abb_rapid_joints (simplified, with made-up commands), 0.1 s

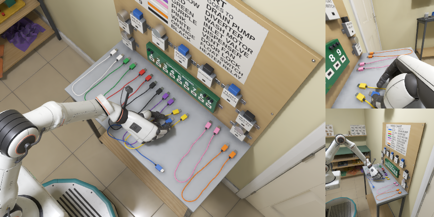R joints -6 33 114 105 -54 32, 712 -113 44, 70 -11 -71, -19 -98 -3, 8, tips 22 45 175, 22 89 177, 9 61 103, -14 57 92, -30 55 83. Torso joints 493. Base. Camera 362 -459 1368, 27 27 -92, 69 -72 -1
MoveAbsJ [-5.8,32.8,113.6,105.3,-53.9,31.7], v10, fine, tool0;
g_MoveTo 8.5;
Set_thumb [21.7,45.1,175.1];
Set_index [21.9,88.6,176.9];
Set_middle [9.4,61.2,102.7];
Set_ring [-14.0,57.1,91.6];
Set_little [-30.4,55.5,82.8];
Set_torso [492.9];
Set_base [0.0,0.0,0.0];

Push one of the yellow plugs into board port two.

MoveAbsJ [-5.9,32.9,113.5,105.4,-54.0,31.8], v10, fine, tool0;
g_MoveTo 17.0;
Set_thumb [21.3,39.0,176.5];
Set_index [20.9,93.5,178.0];
Set_middle [8.8,61.5,104.6];
Set_ring [-14.0,57.2,93.5];
Set_little [-30.4,55.2,84.5];
Set_base [0.0,-0.3,0.0];
